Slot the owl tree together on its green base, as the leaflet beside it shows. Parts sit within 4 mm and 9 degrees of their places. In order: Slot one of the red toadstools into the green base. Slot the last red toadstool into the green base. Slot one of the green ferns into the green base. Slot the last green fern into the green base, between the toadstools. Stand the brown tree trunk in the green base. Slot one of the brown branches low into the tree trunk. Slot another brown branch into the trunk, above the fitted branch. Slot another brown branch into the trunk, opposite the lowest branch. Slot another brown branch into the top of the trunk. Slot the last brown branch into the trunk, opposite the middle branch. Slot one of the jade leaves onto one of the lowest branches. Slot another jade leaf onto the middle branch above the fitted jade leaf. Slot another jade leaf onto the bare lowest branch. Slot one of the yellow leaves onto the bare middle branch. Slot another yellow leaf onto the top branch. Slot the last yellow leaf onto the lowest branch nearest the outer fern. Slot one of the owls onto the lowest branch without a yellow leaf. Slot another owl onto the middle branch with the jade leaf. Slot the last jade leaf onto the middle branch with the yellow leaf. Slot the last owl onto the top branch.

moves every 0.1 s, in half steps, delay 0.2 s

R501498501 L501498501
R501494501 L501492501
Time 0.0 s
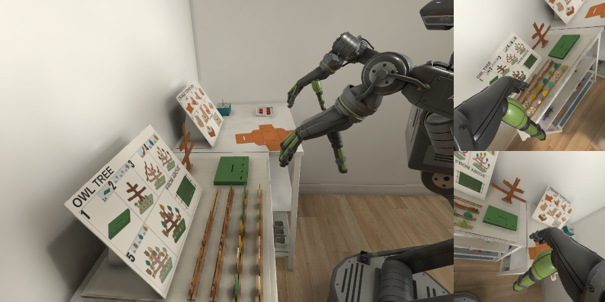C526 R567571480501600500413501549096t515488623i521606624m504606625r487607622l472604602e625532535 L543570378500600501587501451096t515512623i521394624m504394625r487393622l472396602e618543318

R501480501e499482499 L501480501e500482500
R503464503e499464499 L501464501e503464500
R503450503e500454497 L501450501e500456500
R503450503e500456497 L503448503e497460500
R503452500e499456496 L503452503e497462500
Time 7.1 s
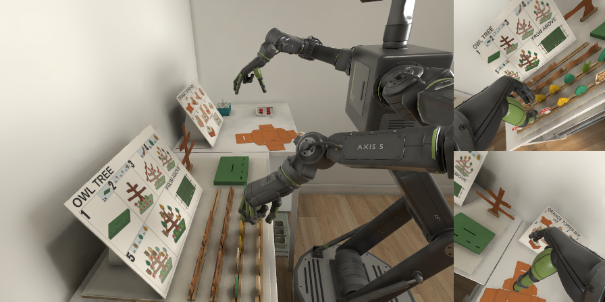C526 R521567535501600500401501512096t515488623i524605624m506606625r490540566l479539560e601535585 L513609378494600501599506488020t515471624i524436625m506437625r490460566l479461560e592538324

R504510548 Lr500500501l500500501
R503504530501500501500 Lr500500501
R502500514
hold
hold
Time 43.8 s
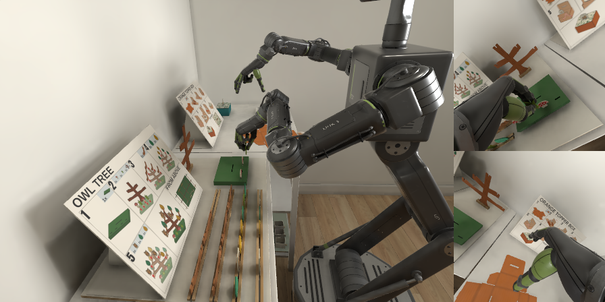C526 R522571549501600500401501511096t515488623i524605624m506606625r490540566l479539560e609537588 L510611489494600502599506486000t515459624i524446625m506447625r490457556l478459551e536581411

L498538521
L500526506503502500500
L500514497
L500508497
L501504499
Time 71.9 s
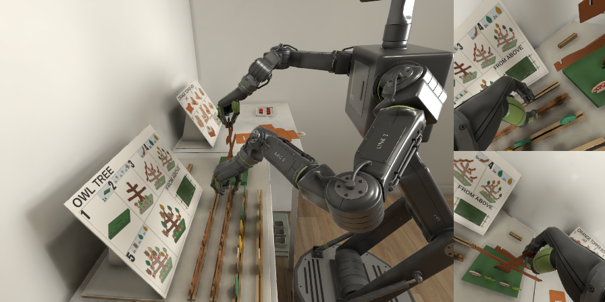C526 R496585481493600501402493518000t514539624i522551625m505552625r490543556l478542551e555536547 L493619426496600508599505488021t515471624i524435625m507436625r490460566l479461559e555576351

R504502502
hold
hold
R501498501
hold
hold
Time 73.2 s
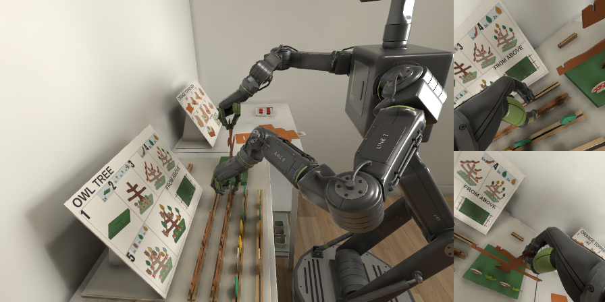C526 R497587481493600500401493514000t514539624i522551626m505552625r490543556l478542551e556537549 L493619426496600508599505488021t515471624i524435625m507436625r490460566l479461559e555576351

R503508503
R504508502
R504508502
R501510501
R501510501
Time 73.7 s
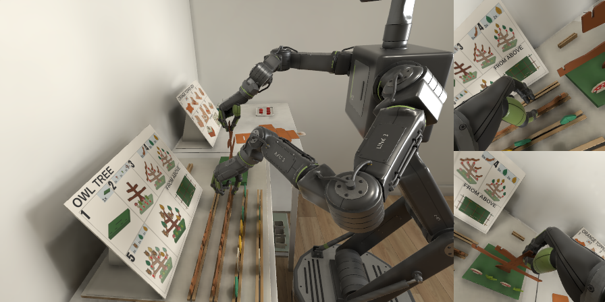C526 R497588481493600500401493514000t514539623i522551626m505552625r490543556l478542551e556538549 L493619426496600508599505488021t515471624i524435625m507436625r490460566l479461559e555576351

R501508501
R503506503
R504504502
R504506502
hold
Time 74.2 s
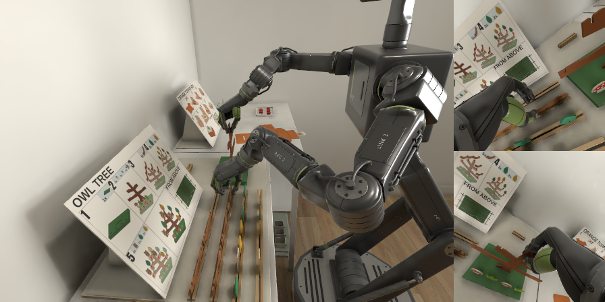C526 R497590481493600500401493514000t514539623i522551626m505552625r490543556l478542551e556539549 L493619426496600508599505488021t515471624i524435625m507436625r490460566l479461559e555576351

hold
L503514503t500497499i500502499m500502499
L503530503t501485496i499508498m499507498r500500498l500500498
L503536500t501494499i499503499m500503499r500500499l500500499
L500532500t502484495i499508498m499507497r500500498l500500498e504508502
L501528501t500507502i500497501m500498501r500500501l500500501e501504501
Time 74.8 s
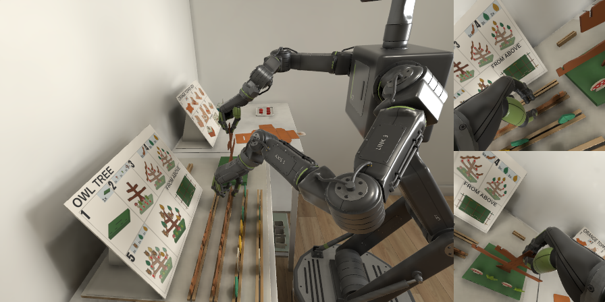C526 R497590481493600500401493514000t514539623i522551626m505552625r490543556l478542551e556539549 L493623426496600508599505488009t515464622i523440624m506440624r490460565l479461559e556578351

L501518501t500496499i500502500m500503500r500499500l501500500
L504508502t499512504i501495502m501495503r500500502l500500502
hold
L501498501t499507502
hold
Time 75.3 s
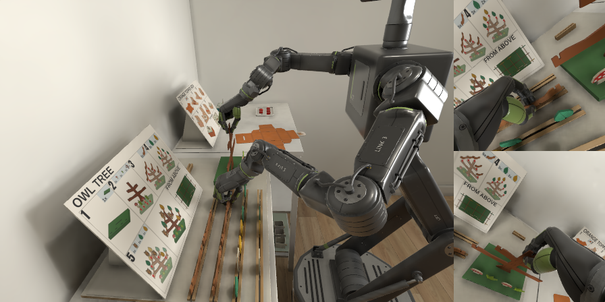C526 R497590481493600500401493514000t514539623i522551626m505552625r490543556l478542551e556539549 L493629426496600508599505488009t516464623i523440625m506440625r490460566l479461559e556579352

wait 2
Lt500495500i500506500m500506500
Rt502520492
Li500506500m500506500
Lt500496500i500506499m500506499
Lt500496500i500506500m500506500
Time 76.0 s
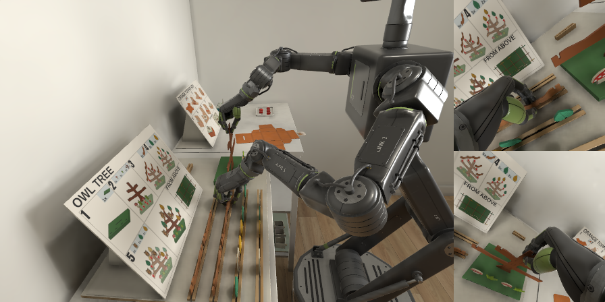C526 R497590481493600500401493514000t514539623i522551626m505552625r490543556l478542551e556539549 L493629426496600508599505488007t515465624i524443626m507443626r490460566l479461560e556579352

Lt500496500
Lt500498499i499501499m499501499
Lt501490496i498504497m499504497r500500498l500500498
Lt502483493i498507496m499507495r500500497l501500497
Lt502481492i498509496m499508495
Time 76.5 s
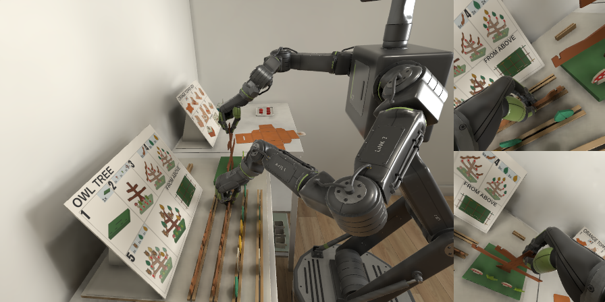C526 R497590481493600500401493514000t514539624i522551626m505552625r490543556l478542551e556539549 L493629426496600508599505488001t515463625i524447626m506447626r490460566l479461560e556579352

Lt502482493m499509496r500500497l501499497
Lr500500497
L501490501l500500498
L501480501r500500497l500500498
L501470501
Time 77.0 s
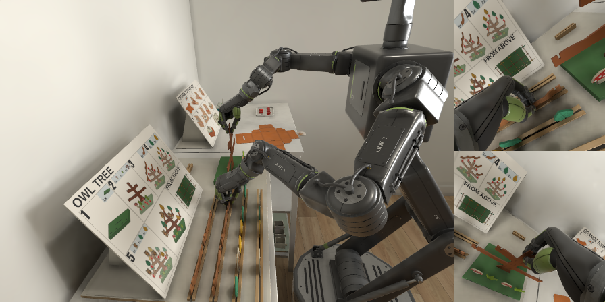C526 R497590481493600500401493514000t514539624i522551626m505552625r490543556l478542551e556539549 L493629426496600508599505488000t515460624i524447625m505447625r490460562l479460555e556579352

L501464501t502483493r500500497l500499498
L501466501
L503472503m500509495r499499498l500499498
L503482503
hold
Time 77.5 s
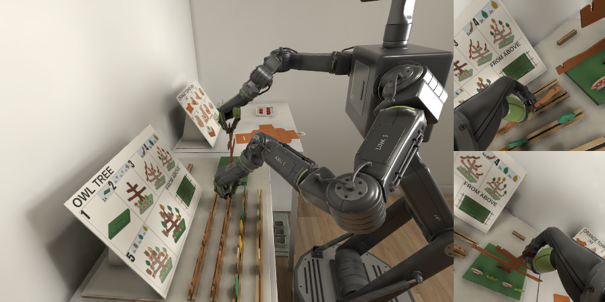C526 R497590481493600500401493514000t514539624i522551626m505552625r490543556l478542551e556539549 L493622426496600508599505488000t515460624i524447625m505448625r491460558l479459553e555576351

L503496500r500499499l500499499
hold
L501498501
Lr500499499
hold
L501500501
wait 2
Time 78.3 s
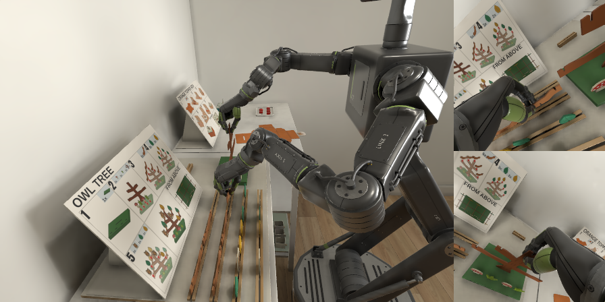C526 R497590481493600500401493514000t514539624i522551626m505552625r490543556l478542551e556539549 L493620426496600508599505488000t515460624i524447625m506448625r490458556l478458551e555576351

L501498501
hold
L501494501
L501474504499504501500
L501456507499508501500
L500458511501518501500
L499474517500528500500
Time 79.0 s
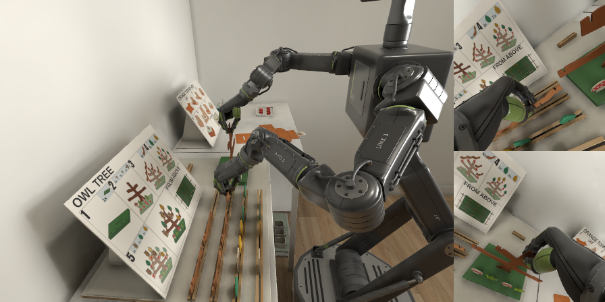C526 R497590481493600500401493514000t514539624i522551626m505552625r490543556l478542551e556539549 L493617426495600508599506486000t515460624i524447625m506448625r490458556l478458551e554574351

L498482521500534500500
L498484524501536501500
L496484522501536501500
L498486521500536500500
L499486523500538500500
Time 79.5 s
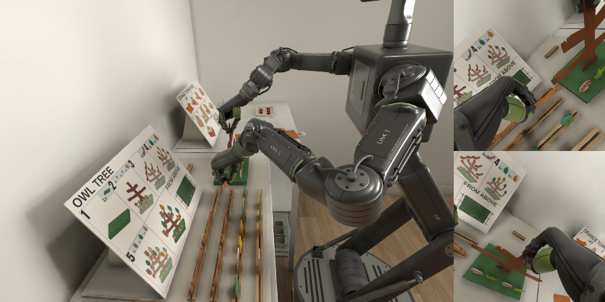C526 R497590481493600500401493514000t514539624i522551626m505552625r490543556l478542551e556539549 L492611431497600509591507460000t515460624i524447625m506448625r490458556l478458551e552571350

L498486524500538500500
L498486524499536501500e484486509
L498486524500536503500
L498484524501536501500
L499486523500536500500
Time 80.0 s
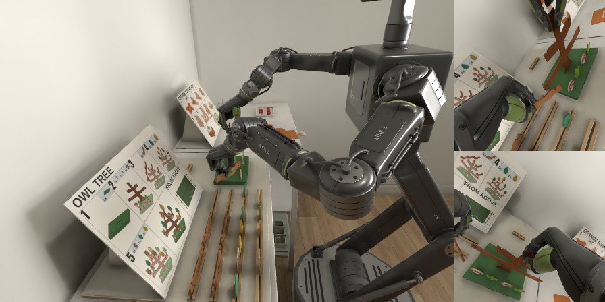C526 R497590481493600500401493514000t514539624i522551626m505552625r490543556l478542551e556539549 L491608437500600509572507431000t515460624i524447625m506448625r490458556l478458551e549567352

L499486523500538500500
L498486524500538500500
L498486524501536501500t501483494r500499500
L499486523501534501500
L501484521499534501500
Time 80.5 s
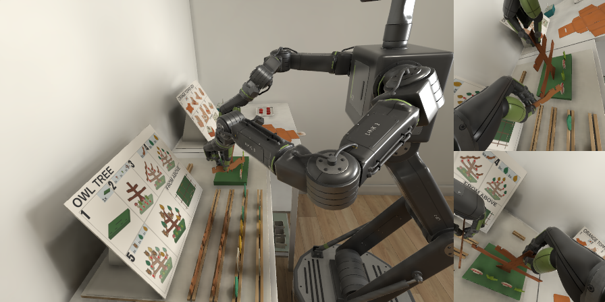C526 R497590481493600500401493514000t514539624i522551626m505552625r490543556l478542551e556539549 L490604443503600510545507411000t515460624i524447625m506448625r490458556l478458551e543567359

L498484521499534501500
L498486521500534500500
L499486523500536500500
L499486523500536500500
L499488523500534503500
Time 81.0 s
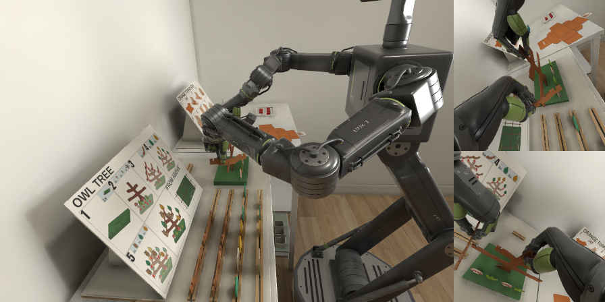C526 R497590481493600500401493514000t514539624i522551626m505552625r490543556l478542551e556539549 L489601448505600509514508401000t515460624i524448625m506448625r490457556l478458551e537566368

L499496520500528503500
L501506516500522500500
L500514508500514500500
L500518503
L503514500
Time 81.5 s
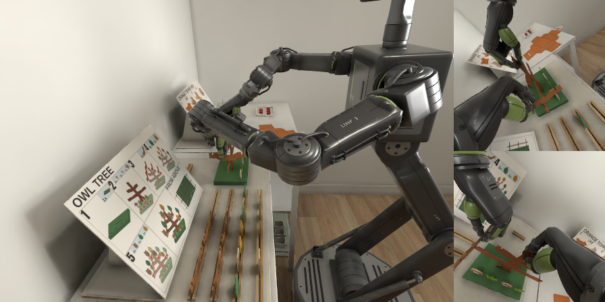C526 R497590481493600500401493514000t514539624i522551626m505552625r490543556l478542551e556539549 L488601453506600508488508401000t515460624i524448625m506448625r490457556l478458551e534566377

L503508500
hold
hold
hold
hold
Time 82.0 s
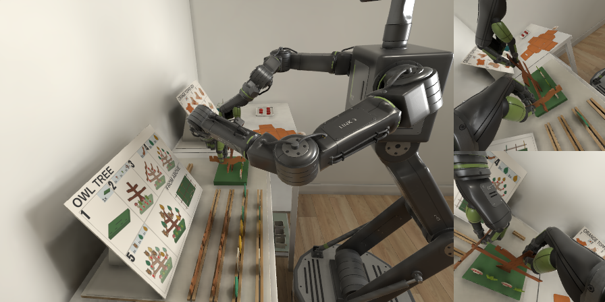C526 R497590481493600500401493514000t514539624i522551626m505552625r490543556l478542551e556539549 L488604453506600507487508401000t515460624i524448625m506448625r490457556l478458551e534567377

hold
hold
hold
L503498500
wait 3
L501498501499500499500
L501498499
L501498499499498499500
L503500500
L501502501
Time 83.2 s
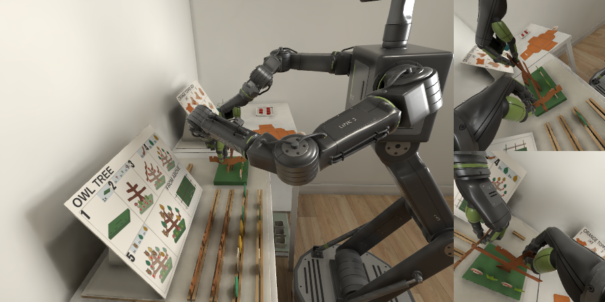C526 R497590481493600500401493514000t514539624i522551626m505552625r490543556l478542551e556539549 L488604453507600507488508401000t515460624i524448625m506448625r490457556l478458551e534567377

L501504501
L503504503
Le497492500
Ri499488495m500493497 L503502500
L501502499
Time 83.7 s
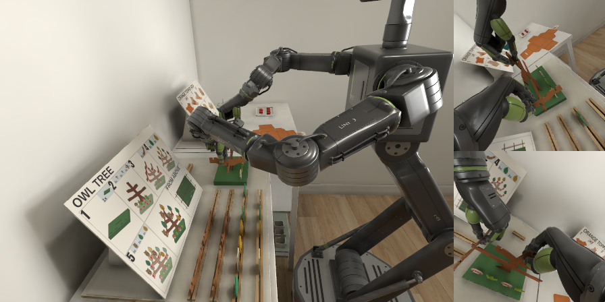C526 R497590481493600500401493514000t514539624i522551626m505552625r490543556l478542551e556539549 L489605453507600507488507401000t515460624i524448625m506448625r490457556l478458551e534567377

L501504501
Ri497491497 L501504501500500503500
L504506502500500506500
L506508500500500508500
R503506500500500500500 L506508500501500507500
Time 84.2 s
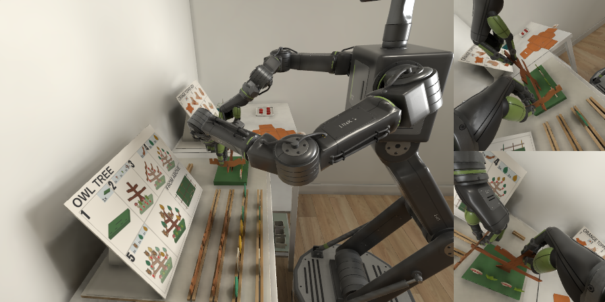C526 R497590482493600500401493514000t515539624i525551626m505552625r490543556l478542551e556539549 L488606453505600507488507401000t515460624i524448625m506448625r490457556l478458551e534567376

L503508500
L500508500
Ri496490495m500492496 L501508501
L503508500
L504508502499500501500
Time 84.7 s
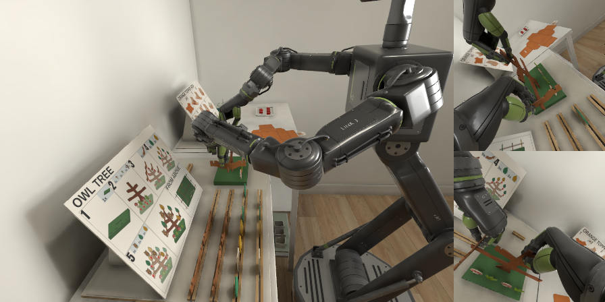C526 R497590481492600500401492514000t515539624i525551626m506552625r490543556l478542551e556539549 L489609453502600507488507401000t515460624i524448625m506448625r490457556l478458551e535568375

L504506502
L504504502
L503504500
hold
L501500501500500497500
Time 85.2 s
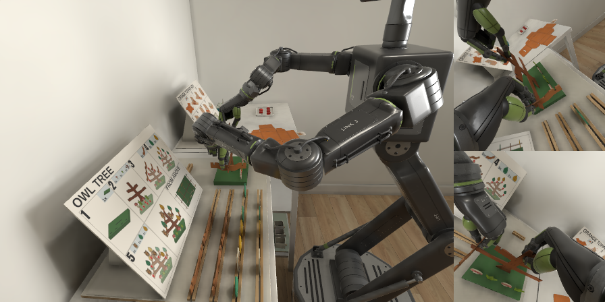C526 R497590481492600500401492514000t515539624i524551625m506552625r490543556l478542551e556539549 L489610453501600507488507401000t514460624i524448625m506448625r490457556l478458551e535569375

L500500500499500493500
L500498500499500490500
hold
L501496501
hold
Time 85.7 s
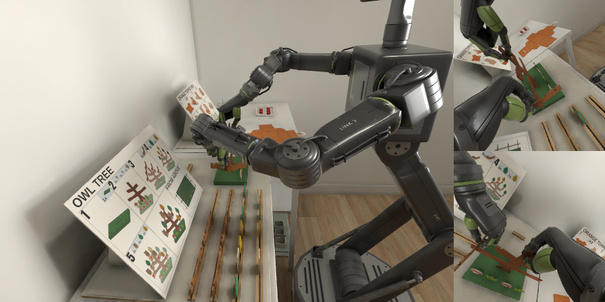C526 R497590481492600500401492514000t515539624i524551625m506552625r490543556l478542551e556539549 L489610453507600506488507401000t514460624i524448625m506448625r490457556l478458551e535569377

hold
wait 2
Rt503520492i497489496
hold
hold
R503498500500500500500
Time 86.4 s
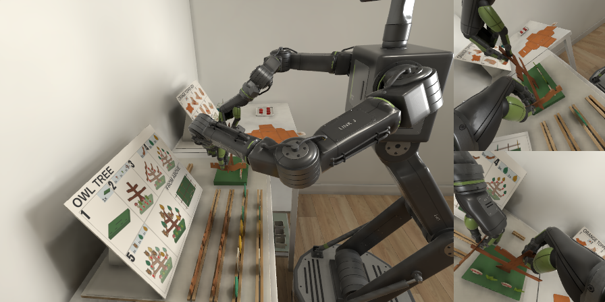C526 R497590482492600500401492514000t515539624i524551626m506552625r490543556l478542551e556539549 L489610453506600506488507401000t514461624i524448625m506448625r490457556l478458551e535569377

hold
hold
hold
hold
R503498500
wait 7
R503502500t503518493 Lt501485494i498508497
R503506500500502500500t501508497i499495498m500497498 L503498500500502500500t500493498i499503499m500504498
Rt500499500i500501500m500501500 Lt500501500i500499500m500499500
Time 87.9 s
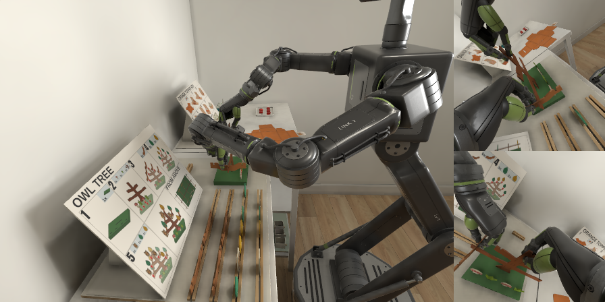C526 R497590482492600500401492514000t515539624i524551626m506552625r490543556l478542551e556539549 L489610453506600506488507401000t514461624i524448625m506448625r490457556l478458551e535569377

R503506500499498499500t500497500i500503500m500503500 L503498500500498500500t500503500i500497500m500497500
R501504501t500496500i500505500m500505500 L503496500t500504500i500496500m500495500
R501500501500500500500t500490500i501515500m500511500r500498502l500499501 L500494500t500507500i500492500m500491500r500502502l500501501
Rt500490500i499512499r500499504l501498505 L496482501r500501504l501502505
R504494502t500495501i499508500r500497505l500499504 L493470501t501504500m500495500l500501503
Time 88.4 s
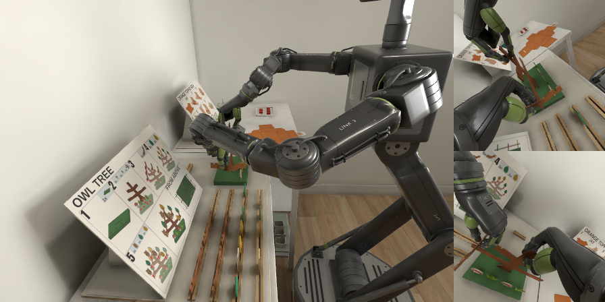C526 R497591482493600500401493514008t515534624i525557626m506558625r490542556l478542551e556539549 L488610453506600506488507401007t514465624i524443625m506442625r490458556l478458551e535569377

R504500507i499501500r500499507l500499503 L487454498499498501500r500501507l501502506
R504506516501498499500l501498503 L485446492500492500500r500501505
R505510523500496497500t500501500l501498503 L490464477500480500500r500501505
R506510524500496497500r500500502 L500492459500470500500l500500502
R507512526l500500502 L506506451500466500500
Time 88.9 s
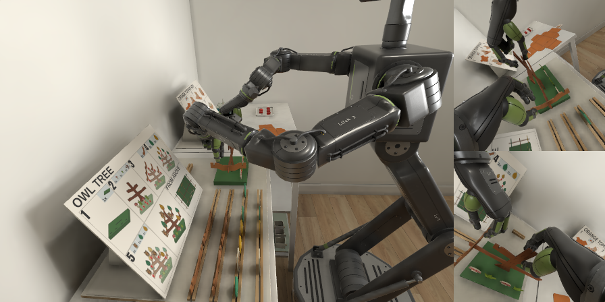C526 R497592484494600500401494513021t515529625i524564626m506565625r490540565l479538557e557540551 L485600450506600507495507400016t515469624i524438625m506437625r490460564l479461558e534564375

R505512526500498497500 L506508451500464500500
R503514524500496497500 L505508452500464500500
R503518521l500501501 L506508454500464500500e533496445
R505520514 L508510452500464500500e535492446
R504516507 L508508452500464500500
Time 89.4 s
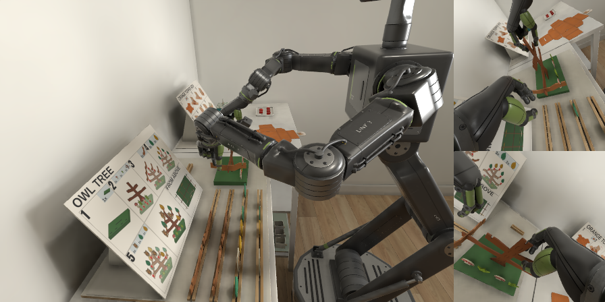C526 R498596490496600500401496510020t515529625i524564626m506565625r490540566l479538559e561542556 L486603437504600508528507404016t515469624i524438625m506437625r490460566l479461559e542565359

R501512501 L508508452501464499500
R501508501 L505510452500466500500
R501504501 L505510452500466500500
L506508454500464500500
L508508452500464500500
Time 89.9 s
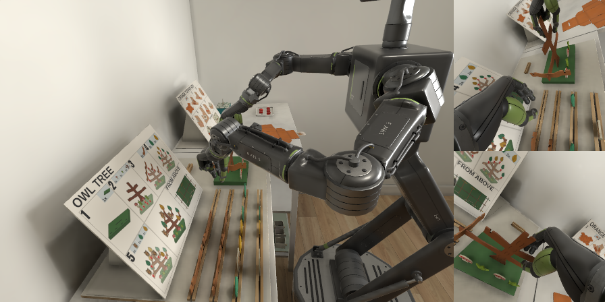C526 R498600491496600500401496510020t515529625i524564626m506565625r490540566l479539559e561544557 L487606424501600510558507419016t515469624i524438625m506437625r490460566l479461559e553563347

L508508452500464500500
L506508454500464500500
L505508452500464500500
L505508452499464499500
L505508452499464499500
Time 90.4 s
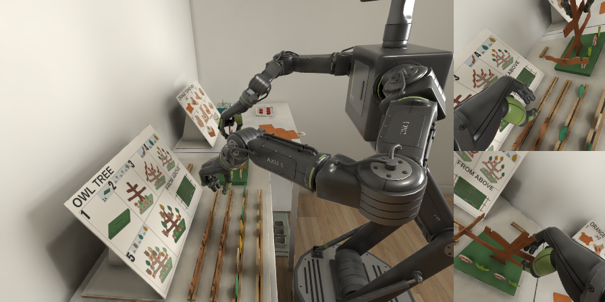C526 R498600491496600500401496510020t515529625i524564626m506565625r490540566l479539559e561544557 L488608411498599510582507443016t515469624i524438625m506437625r490460566l479461559e562561338

L506508454500464500500
L506508454500464500500
L506506454500464500500
L506508456500466500500
L504514463500472500500
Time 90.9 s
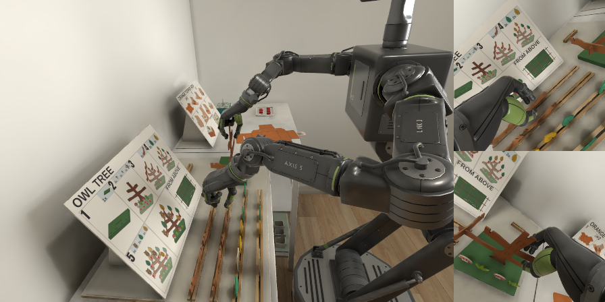C526 R498600491496600500401496510020t515529625i524564626m506565625r490540566l479539559e561544557 L489611397496600509596507473016t515469624i524438625m506437625r490460566l479461559e569558333

L505522473499478499500
L503526486499488499500
L502526496
L503516500
hold
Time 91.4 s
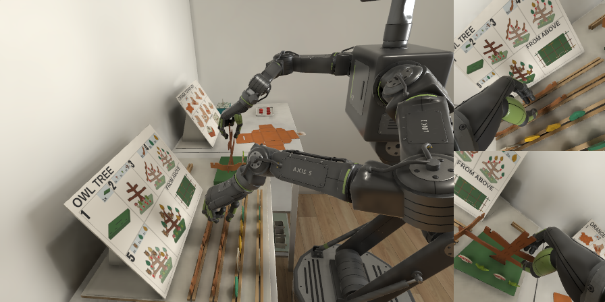C526 R498600491496600500401496510020t515529625i524564626m506565625r490540566l479539559e561544557 L489617391495600508599506489016t515469624i524438625m506437625r490460566l479461559e571559332

hold
hold
hold
R504496502 L500512503501500501500
R506492500 L498530504
L501538504
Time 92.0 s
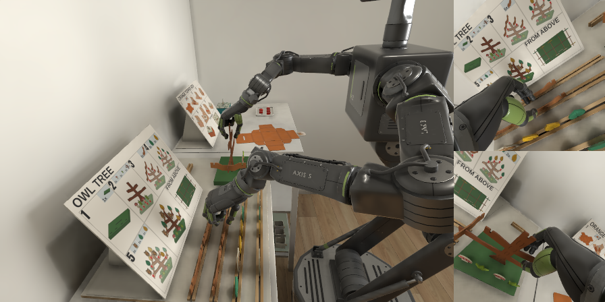C526 R498600491496600500401496510020t515529625i524564626m506565625r490540566l479539559e561544557 L489619391495600508599506489016t515469624i524438625m506437625r490460566l479461559e571559332

R503494500 L503536503e494510505
R503496500500498500500 L503530500
L501520501
hold
hold
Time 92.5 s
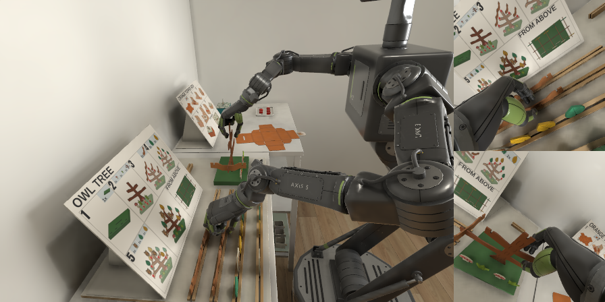C526 R498599491496600500401496510020t515529625i524564626m506565625r490540566l479539559e561543557 L489629391495599509599506489016t515469624i524438625m506437625r490460566l479461559e570562334

hold
L503498500
Rt500506500i500494500m500496501 Lt500496500i500504500m500505500
hold
Ri500494500m500495500 Lt500496500i500504500m500505500
Rt500505500i500494500m500494500 Lt500496500i500504500m500505500
Rt500505500i500494500m500494500 Lt500496500i500504500m500505500
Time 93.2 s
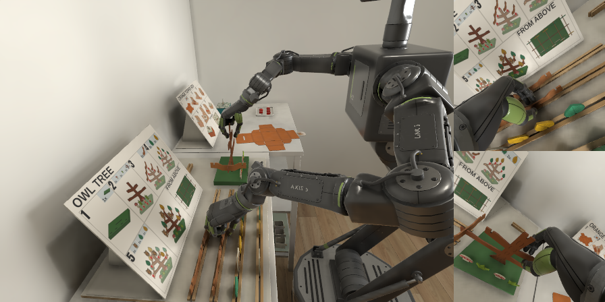C526 R498599491496600500401496510012t515534625i524559626m506561626r490540566l479539559e561543557 L489629391495599509599506489009t515466624i524441625m506442625r490460566l479461559e570563334

Rt500505500i500493500m500494500 Lt500496500i500504500m500505500
Rt500505499m500494499 Lt500496500i500505500m500505500
Ri499496499m500498499 Lt499500500m500501500
Rt501511496i498494497m500496497r500500498l500500499 Lt500493498i499502499m500503498r500500499
Rt502519493i497491496m499493496r500500497l501500497 Lt501485494i498505497m499506496r500500497l500500497
